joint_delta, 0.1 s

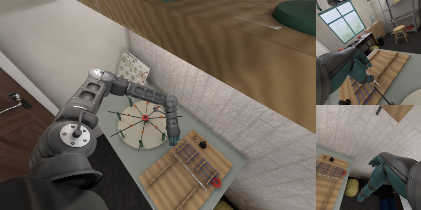R joints 111 36 -80 135 -98 99 -83, 361 -49 1301, 0 0 -100, 100 0 0, 96, tips 15 -12 123, 21 106 124, 4 106 125, -13 107 122. L joints 43 74 -73 95 -49 67 79, 373 314 951, -11 -24 -97, 16 95 -25, 28, tips 15 -26 124, 24 -68 125, 6 -68 125, -10 -40 66. Torso joints 481. Base. Camera 190 70 1640, 25 58 -78, 92 -40 0

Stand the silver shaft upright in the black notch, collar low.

R500500501500500500500500 L549401485478423580479501t500500500i500500500m500500500r500500500
